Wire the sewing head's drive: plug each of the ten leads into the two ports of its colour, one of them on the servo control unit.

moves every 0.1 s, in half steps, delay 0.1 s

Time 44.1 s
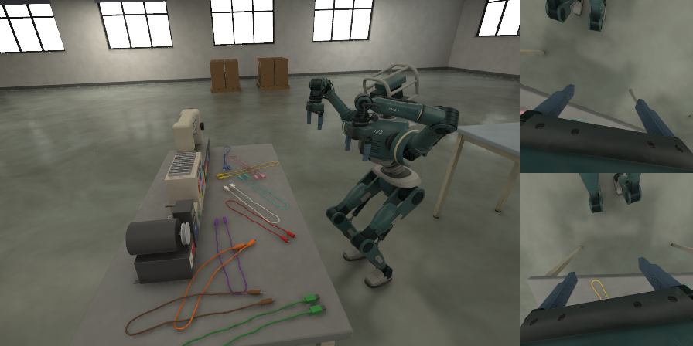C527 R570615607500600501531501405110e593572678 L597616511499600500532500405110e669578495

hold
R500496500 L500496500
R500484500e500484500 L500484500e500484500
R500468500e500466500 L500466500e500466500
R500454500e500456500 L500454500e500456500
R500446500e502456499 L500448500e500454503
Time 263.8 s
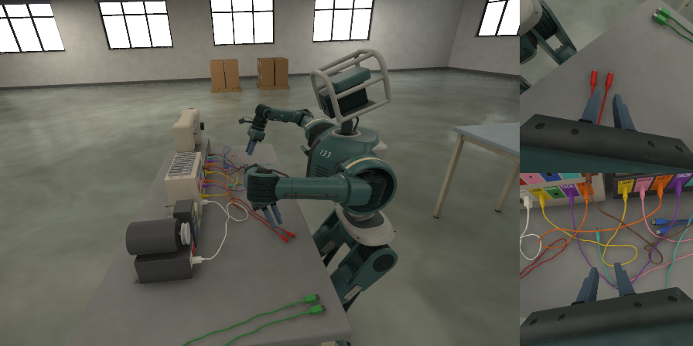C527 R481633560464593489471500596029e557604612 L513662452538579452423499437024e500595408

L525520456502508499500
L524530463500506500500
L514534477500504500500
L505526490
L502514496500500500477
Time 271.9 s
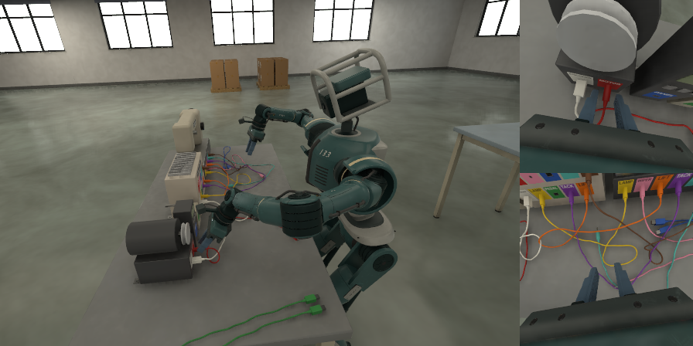C527 R481633560464593489471500596029e557604612 L447657421439579494490500599030e522590367

L570476462502554499500
L565486462502560499500
L559492464500562500500
L552494468500560500500
L547496469500558500500
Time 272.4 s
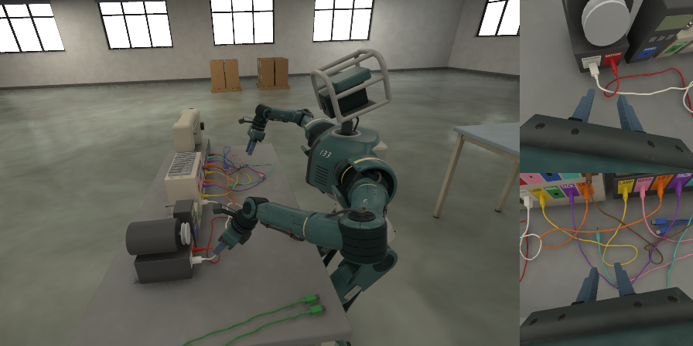C527 R481633560464593489471500596029e557604612 L466650412443579524538499592042e550591349

L547498469500560500500
L549500470500562500500e545538487
L550500472500566500500
L554502468499570498500
L556500467500574500500
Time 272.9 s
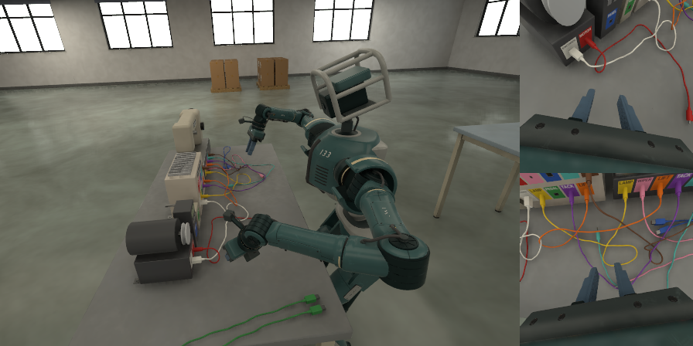C527 R481633560464593489471500596029e557604612 L481649403469579553586499551042e566601344

L560500466500576500500
L562502464500578500500
L560502463500578500500
L562504461500576500500
L565506459500576500500
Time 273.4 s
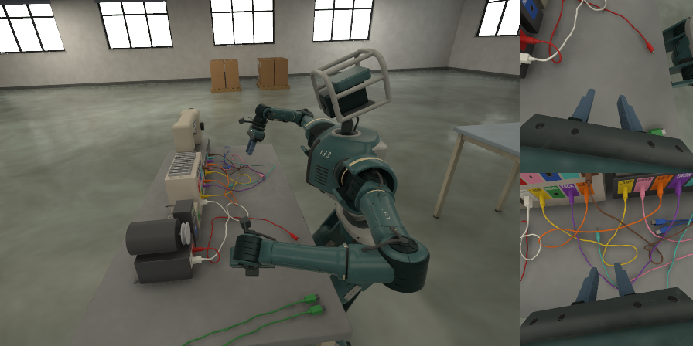C527 R481633560464593489471500596029e557604612 L495649394507578562599500489042e564601344

L565508456497576500500
L568512453497572500500e491496502
L570516452499568498500e503494500
L568524456499558498500
L560532463500546500500
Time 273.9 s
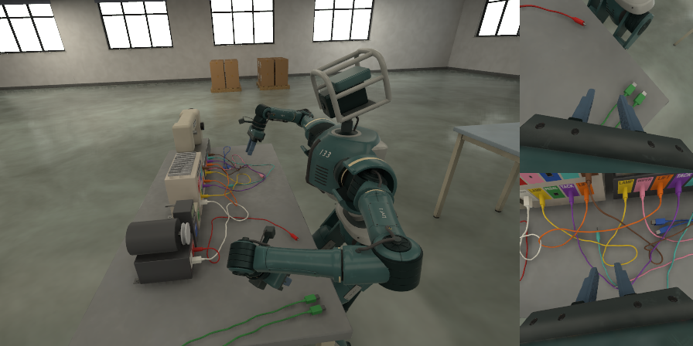C527 R481633560464593489471500596029e557604612 L514652382544578544570500429042e563601344

L544538474500530500500
L528538489499516498500
L514526498
L506512500
L500504500
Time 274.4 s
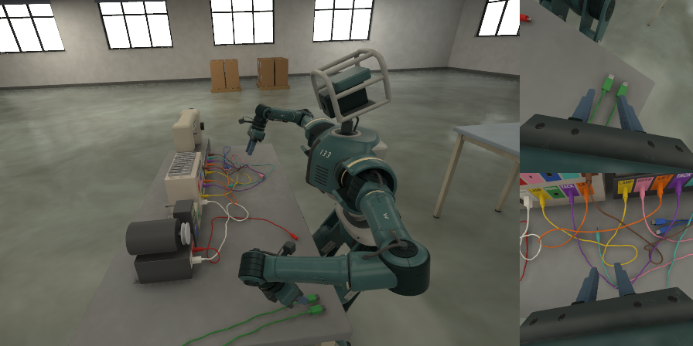C527 R481633560464593489471500596029e557604612 L524661376554578531551500414042e567603344

hold
hold
hold
L508502506500500500493
L516504512
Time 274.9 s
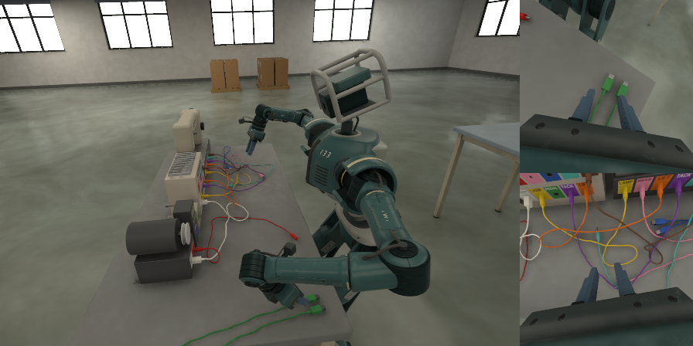C527 R481633560464593489471500596029e557604612 L525661376554578531551499414039e567603344

L527512519500502500500
L534518523
L527528519
L516532510
L507524505
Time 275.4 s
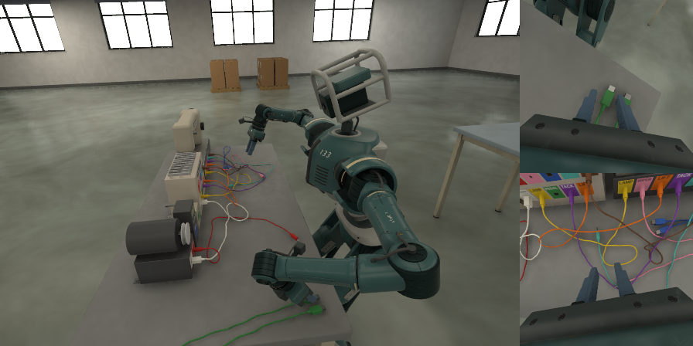C527 R481633560464593489471500596029e557604612 L532667381554578531550499413035e571605343

L501512502
hold
hold
L500500500500502500466
hold
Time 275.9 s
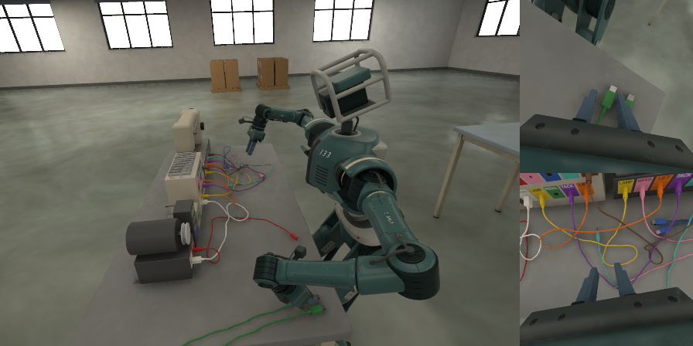C527 R481633560464593489471500596029e557604612 L532669381554578531550499413034e571605343

hold
hold
hold
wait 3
L500492500
L495480504501498502500
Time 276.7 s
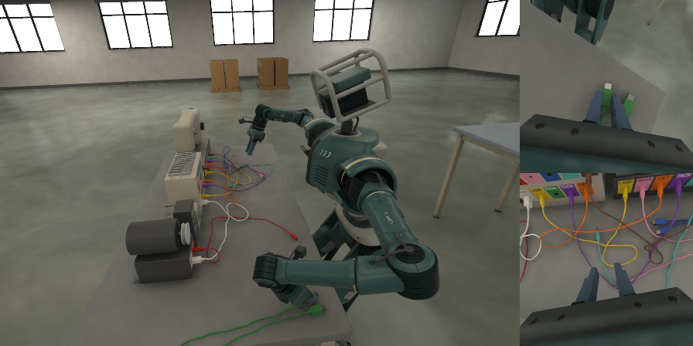C527 R481633560464593489471500596029e557604612 L532669381554578530549499413017e571605343

L483458520501490502500
L468442539500480500500
L451444559499468498500
L439454573500456500500
L436466575500446500500e473484505
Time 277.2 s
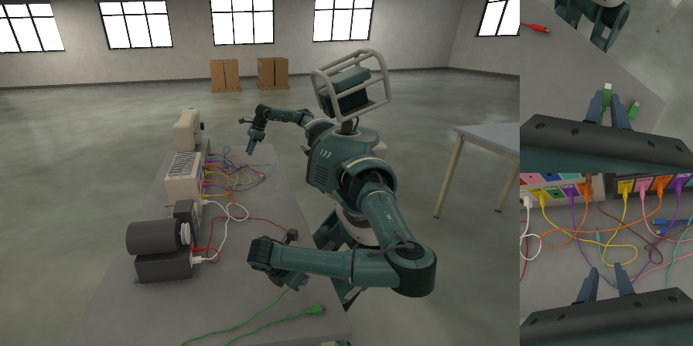C527 R481633560464593489471500596029e557604612 L525658389549579537561499421017e568604344

L437476574500442500500
L439482573501438502500
L440488571501436502500
L440492568501436502500
L441494566501434502500
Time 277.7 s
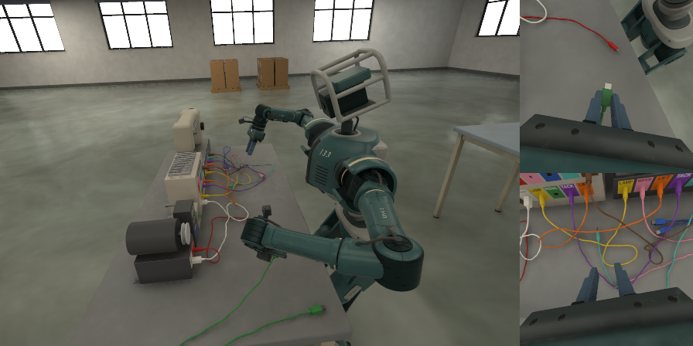C527 R481633560464593489471500596029e557604612 L508651410523579557593499464017e562601344

L441496563498432501500
L442496562498434501500e478486506
L442498562500434503500e468480509
L444500560501434502500e458476513
L450500555501438502500e451468520
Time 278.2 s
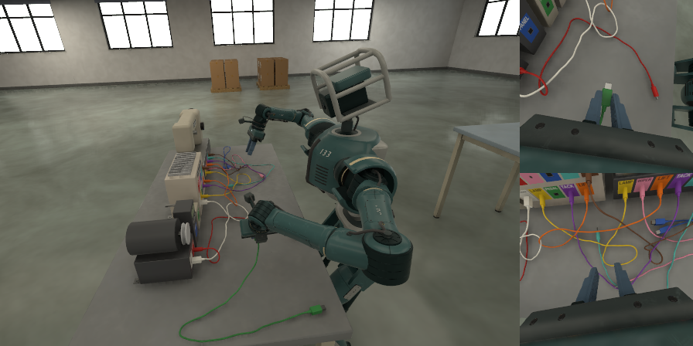C527 R481633560464593489471500596029e557603612 L492650427485579559597499526017e557598346

L456500550498444501500e442470525
L457502548500448500500e431478534
L457504551500448500500e421496538
L456506552500446500500e410516550
L448506556501442502500
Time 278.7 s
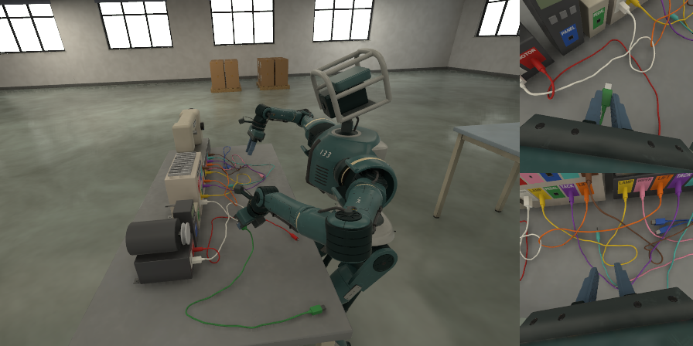C527 R481633560464593489471500596029e557604612 L480650441457580542570500571017e539592354

L444506560501438502500
L442508564501438502500
L442512564500442500500e408502613
L441518566500446500500e422504620
L439520564500450500500e437510619
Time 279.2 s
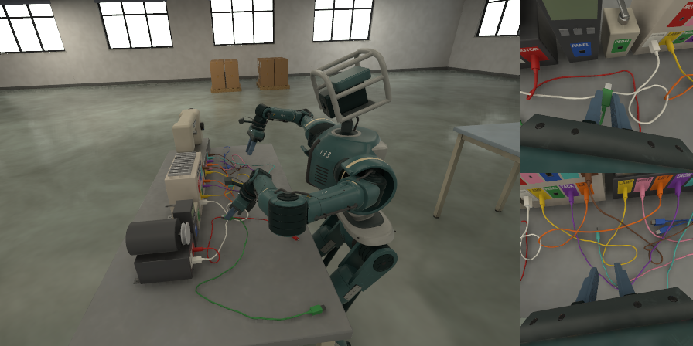C527 R481633560464593489471500596029e557604612 L464653458441579513523500597017e512594378

L438524554500460500500
L441524542501470502500
L449522524501482502500
L461516510500492500500
L477510501
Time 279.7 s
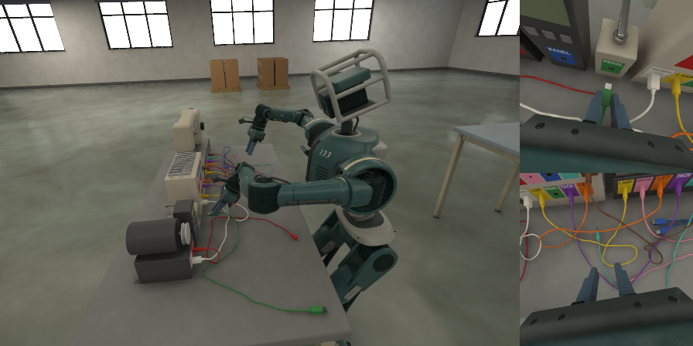C527 R481633560464593489471500596029e557604612 L448658471439579493489500599017e500599404

L489506499
hold
L499500498
hold
hold
L490498495500498503500
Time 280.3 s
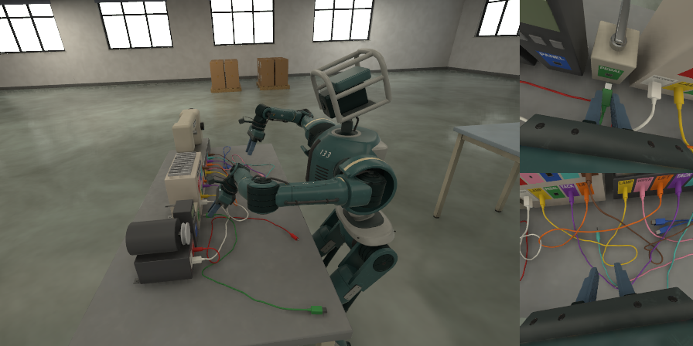C527 R481633560464593489471500596029e557604612 L445660471439579492488500599017e500600406

L482496492500498506500
L482496495500500506500
L486498496
L489500499
L489500499
